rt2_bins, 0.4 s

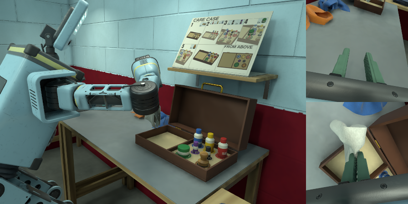R 515 -306 196, 35 -1 -94, 86 -38 32, 4. L 445 249 115, 20 -91 -37, -98 -21 -2, 31. Base. Camera -225 -1090 477, 66 71 -25, 74 -68 3

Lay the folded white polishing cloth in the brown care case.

0 132 90 125 113 114 165 250 128 128 128 128 128 128 183 128 128 128
